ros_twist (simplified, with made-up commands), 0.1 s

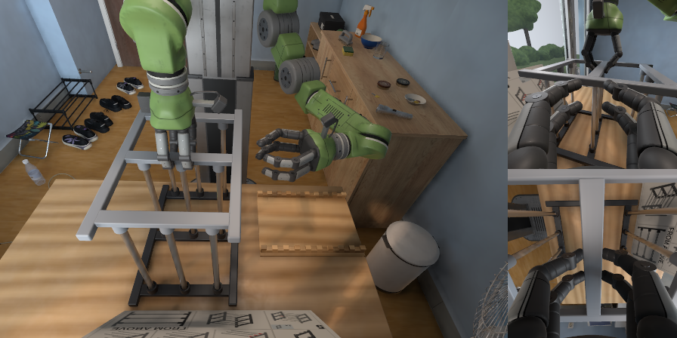R 569 -23 303, 1 0 -100, 100 2 1, 19, tips 18 -17 146, 18 19 146, -18 18 146, -18 -17 145. L 552 147 295, 26 -97 0, -97 -26 0, 29, tips 18 23 146, 18 -22 147, -18 -22 146, -18 23 146. Base. Camera 965 91 666, -71 6 -70, 2 100 6

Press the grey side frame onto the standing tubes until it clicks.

right_twist: {linear: {x: 0.000, y: 0.000, z: 0.008}, angular: {x: 0.00, y: 0.00, z: 0.00}}
right_gripper: {position: 0.007}
right_thumb: {thumb_x: 0.000, thumb_y: -0.054, thumb_z: 0.017}
right_index: {index_x: 0.000, index_y: 0.076, index_z: 0.022}
right_middle: {middle_x: 0.000, middle_y: 0.071, middle_z: 0.022}
right_ring: {ring_x: 0.000, ring_y: -0.073, ring_z: 0.022}
left_twist: {linear: {x: 0.000, y: 0.000, z: 0.000}, angular: {x: 0.00, y: 0.00, z: 0.00}}
left_gripper: {position: 0.036}
left_thumb: {thumb_x: 0.000, thumb_y: 0.000, thumb_z: 0.000}
left_index: {index_x: 0.000, index_y: 0.000, index_z: 0.000}
left_middle: {middle_x: 0.000, middle_y: 0.000, middle_z: 0.000}
left_ring: {ring_x: 0.000, ring_y: 0.000, ring_z: 0.000}
cmd_vel: {linear: {x: 0.000, y: 0.000}, angular: {z: 0.00}}
